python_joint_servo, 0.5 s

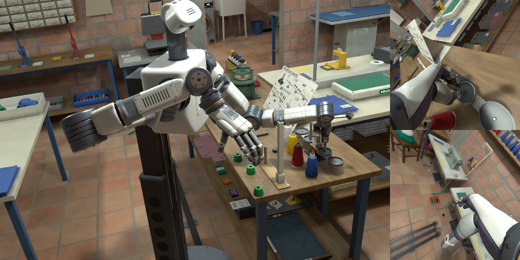R joints 65 110 -39 135 -92 78 -132, 359 -420 475, 0 -1 -100, 96 -29 0, 96, tips 15 -12 123, 21 106 124, 4 106 125, -13 107 122, -28 104 102. L joints 33 7 -7 70 -28 -105 88, 598 350 116, 1 0 -100, 6 -100 0, 5, tips 15 -35 124, 24 -55 126, 6 -56 125, -10 -40 65, -21 -39 59. Torso joints 830. Base. Camera 549 -1262 976, -31 84 -44, 95 30 -10
right.servo_j([1.141, 1.918, -0.675, 2.350, -1.598, 1.370, -2.304])
right.gripper.move(0.096)
right.move_thumb(0.015, -0.012, 0.123)
right.move_index(0.021, 0.106, 0.124)
right.move_middle(0.004, 0.106, 0.125)
right.move_ring(-0.013, 0.107, 0.122)
right.move_little(-0.028, 0.104, 0.102)
left.servo_j([0.582, 0.123, -0.118, 1.227, -0.491, -1.825, 1.542])
left.gripper.move(0.005)
left.move_thumb(0.015, -0.035, 0.124)
left.move_index(0.024, -0.055, 0.126)
left.move_middle(0.006, -0.056, 0.125)
left.move_ring(-0.010, -0.040, 0.065)
left.move_little(-0.021, -0.039, 0.059)
torso.move(0.830)
base.move(0.000, 0.000, 0.000)

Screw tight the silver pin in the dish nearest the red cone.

right.servo_j([1.140, 1.916, -0.675, 2.348, -1.599, 1.370, -2.304])
left.servo_j([0.343, 0.429, -0.212, 1.587, 0.049, -1.357, 0.758])
left.gripper.move(0.000)
left.move_thumb(0.016, -0.052, 0.119)
left.move_index(0.022, -0.045, 0.123)
left.move_middle(0.005, -0.048, 0.122)
left.move_ring(-0.010, -0.040, 0.060)
left.move_little(-0.020, -0.040, 0.054)
